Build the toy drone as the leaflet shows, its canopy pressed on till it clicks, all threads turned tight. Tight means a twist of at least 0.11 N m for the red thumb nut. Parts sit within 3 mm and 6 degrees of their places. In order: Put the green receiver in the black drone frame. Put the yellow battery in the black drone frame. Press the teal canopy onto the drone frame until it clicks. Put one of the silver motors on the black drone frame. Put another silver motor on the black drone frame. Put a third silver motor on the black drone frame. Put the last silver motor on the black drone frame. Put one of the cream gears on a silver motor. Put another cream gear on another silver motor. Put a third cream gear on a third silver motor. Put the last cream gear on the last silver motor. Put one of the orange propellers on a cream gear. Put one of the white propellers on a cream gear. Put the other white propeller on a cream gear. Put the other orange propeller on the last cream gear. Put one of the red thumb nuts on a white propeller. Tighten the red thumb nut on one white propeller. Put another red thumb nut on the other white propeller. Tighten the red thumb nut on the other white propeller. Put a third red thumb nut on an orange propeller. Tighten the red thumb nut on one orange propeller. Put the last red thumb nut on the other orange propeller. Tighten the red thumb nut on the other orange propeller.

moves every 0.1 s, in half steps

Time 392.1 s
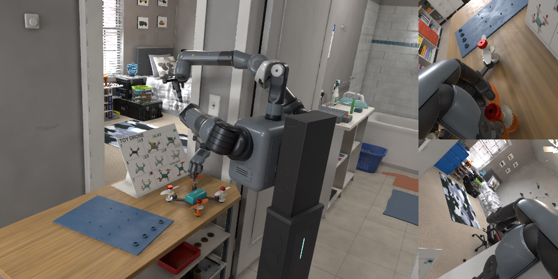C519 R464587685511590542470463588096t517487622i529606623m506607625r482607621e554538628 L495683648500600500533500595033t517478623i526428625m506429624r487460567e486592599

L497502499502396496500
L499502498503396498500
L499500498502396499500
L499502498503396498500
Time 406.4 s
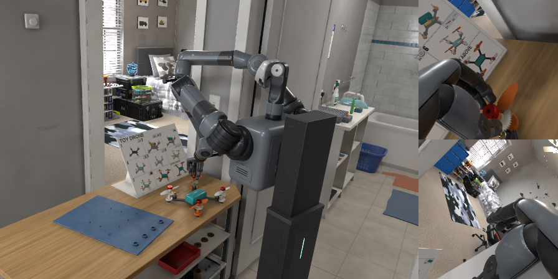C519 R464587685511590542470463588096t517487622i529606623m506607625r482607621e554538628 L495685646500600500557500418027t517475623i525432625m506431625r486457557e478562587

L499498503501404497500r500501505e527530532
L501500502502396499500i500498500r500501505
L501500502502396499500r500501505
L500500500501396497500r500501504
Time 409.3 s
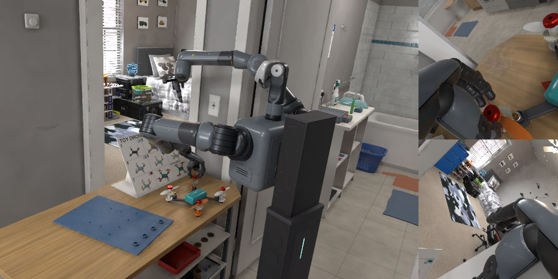C519 R464587685511590542470463588096t517487622i529606623m506607625r482607621e554538628 L496684647500600500411500454032t517477623i526429625m506429625r487460567e451597565

L500500500t500496500i500505500m500505500
L500498500500502500500t500496500i500505500m500505500
Lt500499500i500505500m500504500
L500500500500502500500t501491498i500504499m500504498r500500499
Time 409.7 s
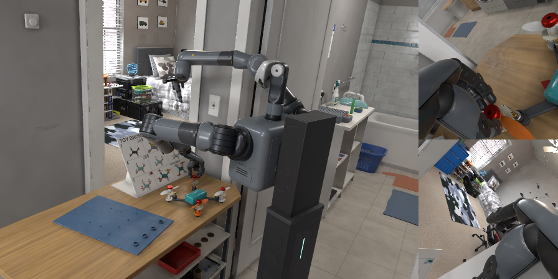C519 R464587685511590542470463588096t517487622i529606623m506607625r482607621e554538628 L496684647500600500411500455022t517474624i525435625m506435625r487460567e451597565

Lt502477492i499510496m500509495r500500497
L503500501500502500500t503471489i499513495m500512494
L503498501500506500500t503472489i499514495r500500497
L500498500500524500500t504471488i499515494m500513494r500500497
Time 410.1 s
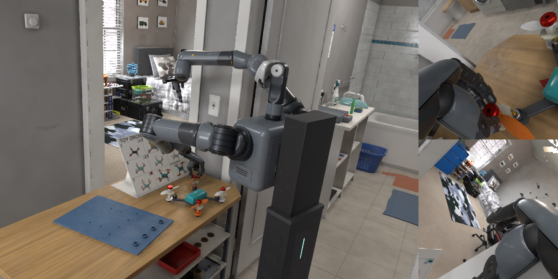C519 R464587685511590542470463588096t517487622i529606623m506607625r482607621e554538628 L496684647500600500409500458016t517470622i525437624m506437623r487460564e451598565

L500498500498546501500t504470487i499517494m500515494r500500497
L500500500497574502500t503472489m500514495r500500497
L498500501497598502500t503473490i499515495m500513495r500500497
L498500501497608502500t503475491i499514495m500512495
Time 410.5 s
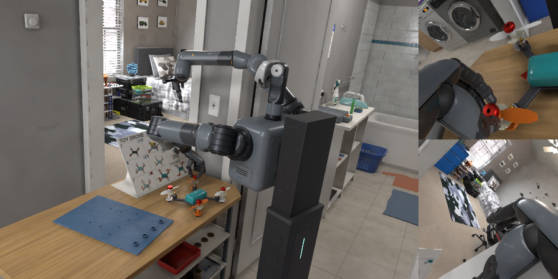C519 R464587685511590542470463588096t517487622i529606623m506607625r482607621e554538628 L496684647500600500401500510016t517470623i525437624m506438623r487459560e458602576

L498500501498608504500t502479493i499511497m500510496r500499497
L500498500498608504500t502482494i499510497m500508497
L498498501498608504500t501484495
L498498501498608504500t501485496i499508498m500506498r500499499
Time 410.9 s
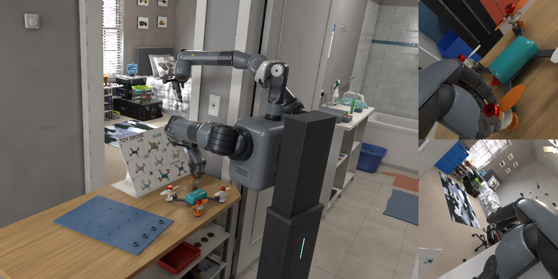C519 R464587685511590542470463588096t517487622i529606623m506607625r482607621e554538628 L495684647501600500440500580016t517470623i525437624m506438624r487459557e475604591

L500498500499608506500t501486496
L501498502499610506500r500499499
L501498502498610504500
L498498501498608504500t501487496e523444514
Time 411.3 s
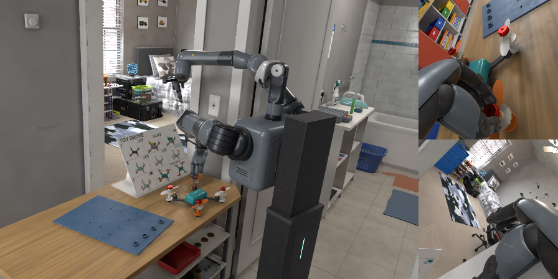C519 R464587685511590542470463588096t517487622i529606623m506607625r482607621e554538628 L496684647501600500519500598017t517471623i525437625m506437624r486457556e485598598

L498498501499608506500t501486496
L498498501500608504500
L500498500499608503500
L500498500498608504500
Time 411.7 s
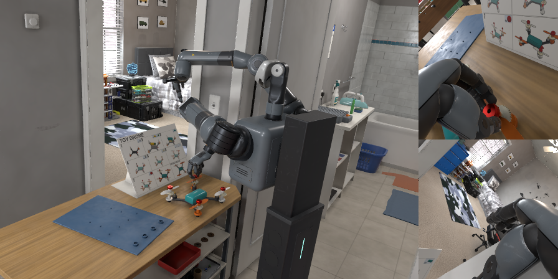C519 R464587685511590542470463588096t517487622i529606623m506607625r482607621e554538628 L495685647500600500585500552017t517471623i525437625m506437624r486457556e486584598

L500498500498608504500
L502498499497606502500
L502498499497606502500
L502498499498608501500
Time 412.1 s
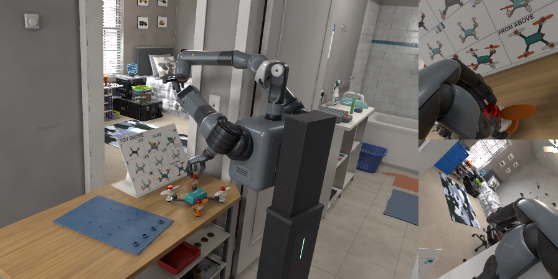C519 R464587685511590542470463588096t517487622i529606623m506607625r482607621e554538628 L495685647500600500598500483017t517471623i525437625m506437624r486457556e483571594

L502498499499608503500
L501498497499606503500
L501500497498602501500
L501500497498584501500
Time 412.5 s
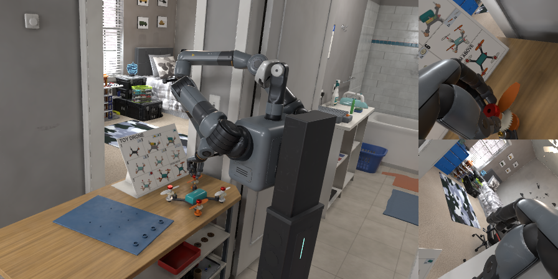C519 R464587685511590542470463588096t517487622i529606623m506607625r482607621e554538628 L496685647500600500545500411017t517470623i525437625m506437624r486457556e477563586

L499500498498560501500
L497500499500530500500e498492494
hold
hold
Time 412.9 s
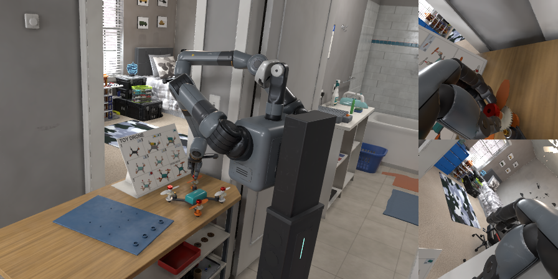C519 R464587685511590542470463588096t517487622i529606623m506607625r482607621e554538628 L496685646500600500518500402017t517470623i525436625m506437624r486457556e476560584

hold
L500498500500500500500
hold
L500500500500498500500t500494499i500504499m500503499
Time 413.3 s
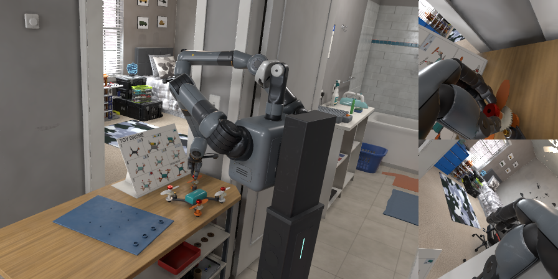C519 R464587685511590542470463588096t517487622i529606623m506607625r482607621e554538628 L496685646500600500519500402017t517470623i525436625m506437624r486457556e476560584

L500500500500496500500t499500500i500501500m500501500
L500500500500486500500t500501500i500499500m500499500
L500500500502474499500t500501500i500498500m500498500
L500500500502466499500t500502500i500498500m500498500
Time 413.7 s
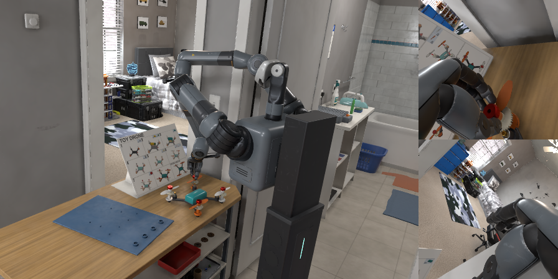C519 R464587685511590542470463588096t517487622i529606623m506607625r482607621e554538628 L496685646500600500533500405021t517473623i525435625m506435624r486457556e476561585

L500500500500464500500t500502500i500497500m500497500
L501500502500454500500t500506500i501494500m500494500r500501504
L501500502502440499500t500504500r500501505
L500500500502438499500t500503500r500500506
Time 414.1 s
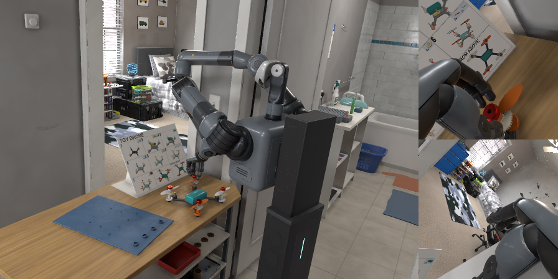C519 R464587685511590542470463588096t517487622i529606623m506607625r482607621e554538628 L496685647500600500566500425031t517477623i526429625m506430624r487458560e478564588

L500502500502450499500r500501506
L501500502500470500500r500501505
L500500500500488500500
Lr500501502
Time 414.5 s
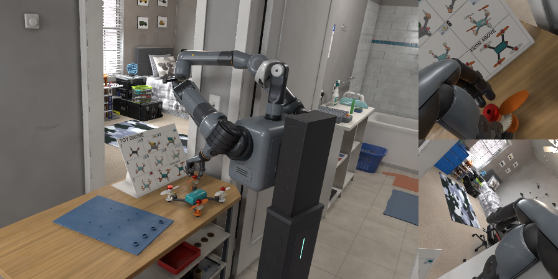C519 R464587685511590542470463588096t517487622i529606623m506607625r482607621e554538628 L496685647500600500580500440032t517478623i526428625m506429624r487459566e480567590

hold
hold
Lt500495500i499507499m500505500
Lt500489500i499512499m500511500
L500500500500502500500t501496499i500503499m500502499
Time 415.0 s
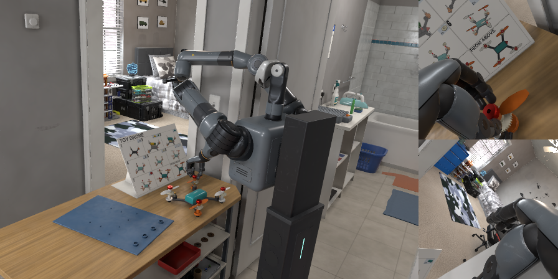C519 R464587685511590542470463588096t517487622i529606623m506607625r482607621e554538628 L496685647500600500579500439020t516472624i525436624m506436625r487460567e480567590

Lt502483495i499508498m500507497r500499498
L500500500500502500500t504469487i499514495m500512493r500500497
L498498501t505461481i498520493m500518492
L498498501500502500500t505463482r500500497
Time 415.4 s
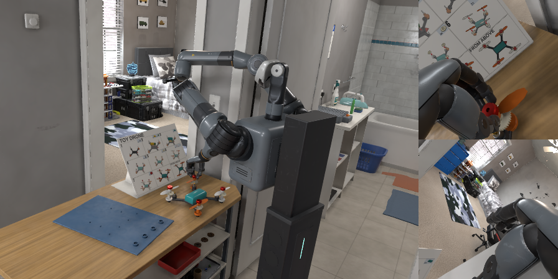C519 R464587685511590542470463588096t517487622i529606623m506607625r482607621e554538628 L496685647500600500579500438015t517468622i525436624m506436623r487460564e480567590

L500498500500504500500t505463482i498521492m500519492r500500497
L500498500500508500500r500500497
L500498500498516501500r500500497
L500498500498526501500t505463481
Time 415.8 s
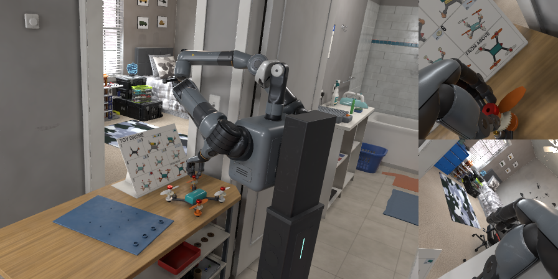C519 R464587685511590542470463588096t517487622i529606623m506607625r482607621e554538628 L496685647500600500573500431015t517468622i525437624m506437624r487460560e479566590

L500498500500534500500t505464482m500518491r500499497
L501498497500538500500
L502498499500538500500e496484490
L500500500498536501500t503465483i498520492m500517492r500499499
